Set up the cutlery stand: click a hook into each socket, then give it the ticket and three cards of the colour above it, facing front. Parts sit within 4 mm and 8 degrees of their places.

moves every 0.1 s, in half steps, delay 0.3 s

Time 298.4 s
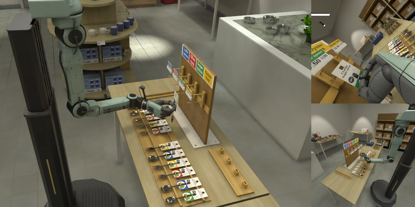C534 R534749619596501527527505404000t522544629i525568630m508554576r486551568e402731586

hold
hold
R506500503502496498500
R514500505504494496500
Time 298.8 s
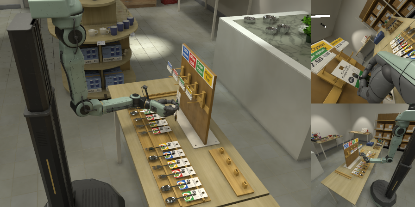C534 R537749620596500527527505404000t522544629i525568630m508554576r486551568e404731588

R527502508504496496500
R537504513502498496500
R545504514
R552502515
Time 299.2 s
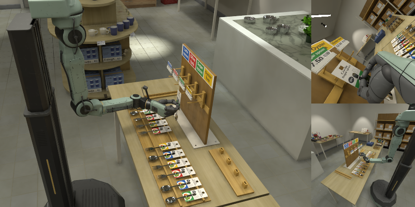C534 R538749621595498530530506405000t522544629i525568630m508554576r486551568e405731588

R550502515
R541504512
R527504508
R514502505
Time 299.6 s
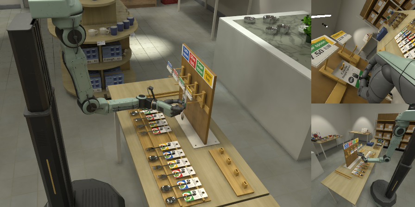C534 R548750624595496530531506405000t522544629i525568630m508554576r486551568e414731594

hold
hold
hold
hold
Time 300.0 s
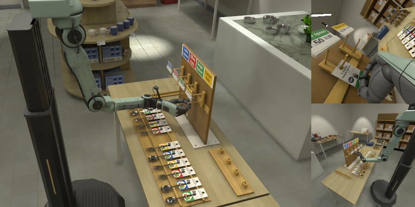C534 R555750626595496531531506405000t522544629i525568630m508554576r486551568e420730597

R500502500
R502504498502498500500t501504498i501496498
Rt500501499i500499499
Rt500499500i500501500
hold
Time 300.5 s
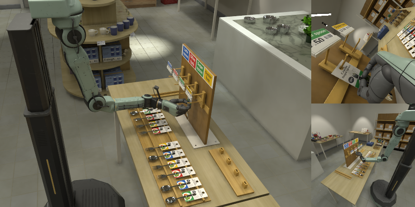C534 R555750626595496531531506405000t522544629i525568630m508554576r486551568e420730597

Rt500499500i500502500
Rt500498500i499503500m500499505r500498504
Rm500500507r500497507
Rm500500507r500497508
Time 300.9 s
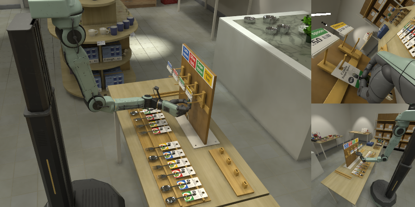C534 R555751626595496531531507405000t522543628i525568630m508554576r486551568e420730597

R498500500m500501505r500499507
R488500497r500500505
R475500492m500500503
R456502484498500502500
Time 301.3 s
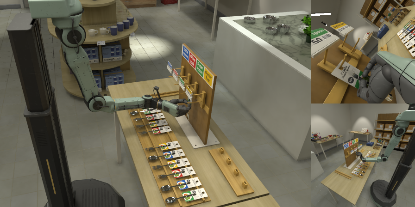C534 R555751626595496531532507405002t522541628i524571630m508554582r487548574e420730597

R444502477499500506500m500500502
R447508473495502514500m500500502
R459514470492502523500
R471520469489500529500m500499502
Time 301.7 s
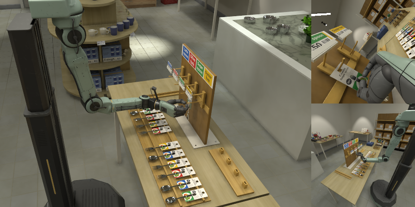C534 R550751624595497531531507405002t522541628i524571630m508554586r486548579e415731594

R479522468489500533500
R481520468489500535500
R481520468487500535500
R481522468487500535500
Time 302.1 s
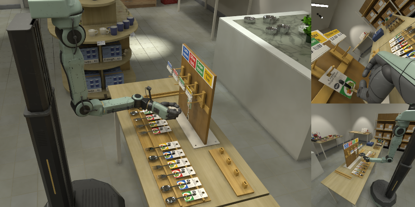C534 R540755618594514530530507405002t522541628i524571630m508553588r486548579e404731588

R481524468487500535500
R483522467487500535500
R483522469487500535500
R483524469487500535500
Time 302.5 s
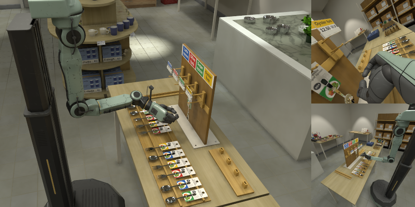C534 R535761610587541528528506404002t522541628i524571630m508553589r486548579e399731585

R483524467487502537500
R483524467487502537500
R485522469487500535500
R485524469487500535500
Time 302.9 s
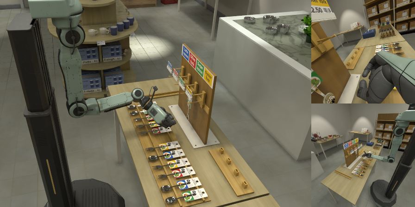C534 R531767603572565523527504404002t522541628i524571630m508553589r486548579e399731586

R485524469487500535500
R483526467487500535500
R485526467487502537500
R485526469487502537500
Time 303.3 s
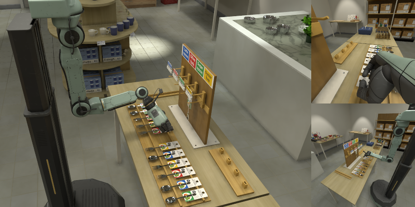C534 R526773595552584515526502403002t522541628i524571630m508553589r486548579e404731588

R485526469487500535500
R485526469487500535500
R485528471489500533500
R490538479492500525500
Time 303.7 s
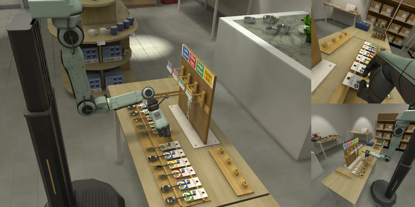C534 R521780588527596507525500403002t522541628i524571630m508553589r486548579e412731590

R495544486495500514500
R499528494
R500508500498502500500
hold
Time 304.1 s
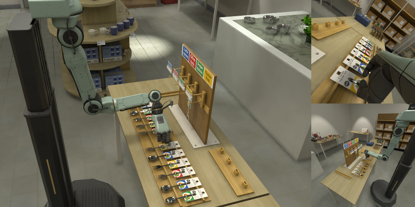C534 R517787581503600499525498403002t522541628i524571630m508553589r486548579e420730591

hold
R502516500
R502532500
R500528500
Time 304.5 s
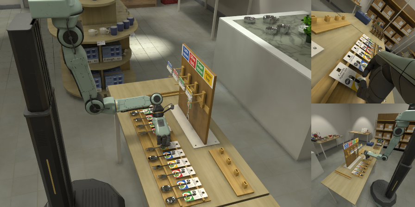C534 R517791581501600497525497403002t522541628i524571630m508553589r486548579e421730592

R500518500t500502500i500499500
R500510500t500505500i500496500
hold
Ri500496501
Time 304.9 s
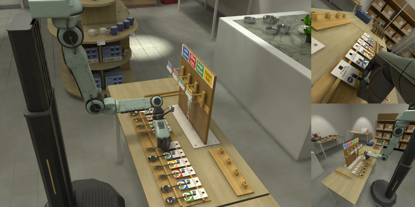C534 R517796581501600497525497403002t522541628i524571630m508553589r486548579e422730592

Rt500499500i500501500
Rt500501499i500499499
Rt501504498i501497498m500500496r500501497
Rt501505498i501495498r500500496
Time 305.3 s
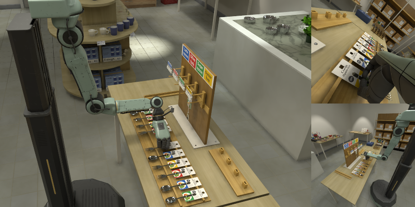C534 R517796581501600497525497403000t522544629i524568630m508553589r486548579e422730592

Rm500500496
R500496500m500500496r500500497
R500484500m500500496r500500497
R502460502502500496500t501506497i501495498m500500496r500500497
R504440504503500492500m500500496r500501497
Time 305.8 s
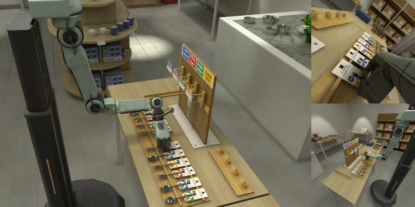C534 R517796581501600497525497403000t522544628i525568630m508553585r487548576e422730592

R509442509504500482500m500500496r500501497
R515454515507502471500
R520464516511502465500m500501497r500501497
R522468516511500463500
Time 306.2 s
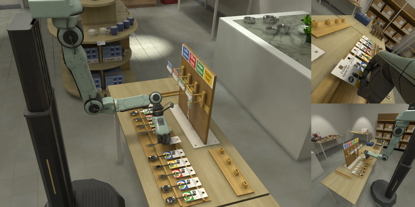C534 R519787581506600499525498403000t522544629i525568630m508553579r486549571e420730591

R520470518511500463500
R520470518510500461500r500502499
R522470518510500461500
R522472518511502463500
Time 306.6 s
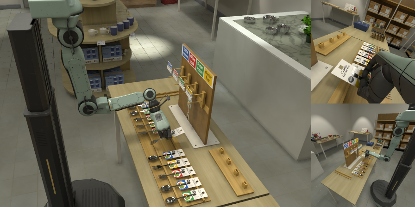C534 R524779586532595506523499403000t522544629i525568630m508554576r486550568e412731590

R522472518511502463500
R522472516510500461500
R520472516510500461500
R517472514511500463500
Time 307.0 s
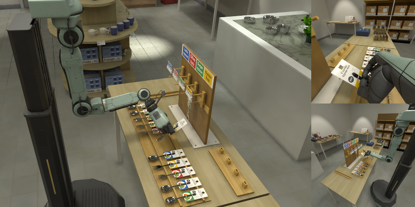C534 R530771590557581513522500403000t522544629i525568630m508554576r486552567e405731588

R513474509511500463500
R509474505511500463500
R506472501513500463500
R504474498512498461500
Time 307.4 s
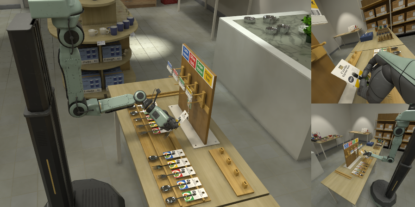C534 R535764594578560519522502403000t522544629i525568630m508554576r486552567e400731586

R504476496510498461500
R504474498511500463500
R504476500513500465500
R504478500513498467500
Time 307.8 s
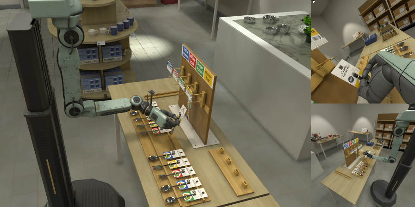C534 R537757594591533524524504403000t522544629i525568630m508554576r486552567e395731585

R514480503509498471500
R525482506506500477500
R529488507505500486500
R527496508
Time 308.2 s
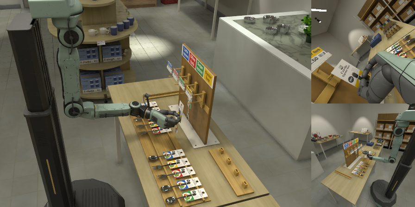C534 R538751594596507527527506404000t522544629i525568630m508554576r486552567e394731585

R516498504
R504500500
hold
hold
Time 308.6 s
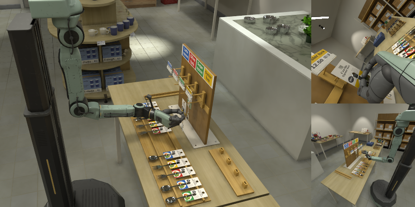C534 R544749596596498527527506404000t522544629i525568630m508554576r486552567e401731587

R506500501
R516502504502502502500
R527504508
R537506513502500502500
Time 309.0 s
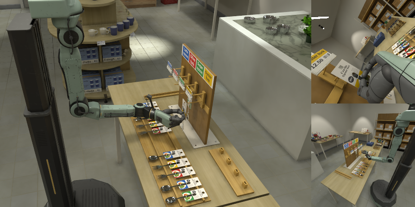C534 R544749596596498527527506404000t522544629i525568630m508554576r486552567e401731587

R545506514
R552504515500500502500
R552504515
R545502514
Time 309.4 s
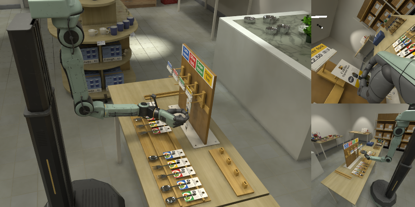C534 R551750598596498527527508404000t522544629i525568630m508554576r486552567e407731589

R529502509
R514502505
hold
hold
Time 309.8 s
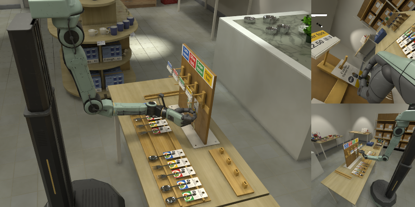C534 R562750601596498526526508404000t522544629i525568630m508554576r486552567e418730592

hold
hold
R500502500
R500504500t501505498i500496498
Rt500502499i500499499
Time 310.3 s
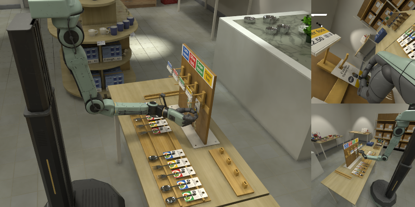C534 R563751601596499526526508404000t522544629i525568630m508554576r486552567e421730593

Rt500499500i500501500
hold
Rt500498500i500501500
Rt500497500i499503500m500499505r500498504
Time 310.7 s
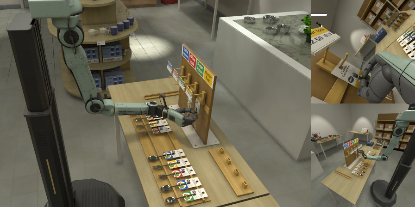C534 R563751601596499526526508404000t522544629i525568630m508554576r486552567e421730593

Rt500498500m500499507r500497508
Rm500500507r500497508
R498500498m500500507r500499506
R489500495m500500503r500499504
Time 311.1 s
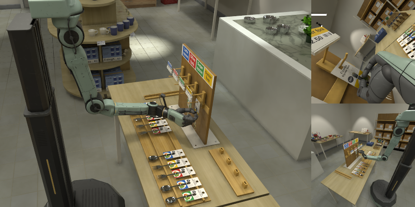C534 R563751601596499526526508404001t522542629i524570630m508553579r486551570e421730593

R477500492m500500503r500500503
R459500486498500502500m500500503
R448506477497500506500r500500501
R459514466495500514500
